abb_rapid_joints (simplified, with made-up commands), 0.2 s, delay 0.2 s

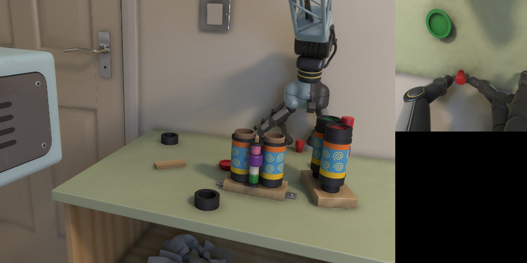R joints 21 79 30 47 -31 49 -104, 1006 -143 821, 20 5 -98, -27 96 0, 35, tips 0 -31 175, 30 125 157, 0 28 178, -30 119 162. Torso joints 581. Camera -14 -318 1144, 86 42 -30, 44 -90 3
MoveAbsJ [21.3,78.5,30.4,47.2,-31.5,49.4,-103.9], v10, fine, tool0;
g_MoveTo 35.5;
Set_thumb [0.0,-30.7,175.5];
Set_index [30.3,125.0,156.6];
Set_middle [0.0,28.1,178.0];
Set_ring [-30.3,119.1,161.9];
Set_torso [581.4];

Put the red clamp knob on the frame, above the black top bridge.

MoveAbsJ [21.3,78.8,30.3,47.0,-31.5,49.1,-103.9], v10, fine, tool0;
g_MoveTo 21.3;
Set_thumb [0.0,-24.0,175.4];
Set_index [30.3,125.2,156.7];
Set_middle [0.0,19.8,178.0];
Set_ring [-30.3,124.2,156.6];
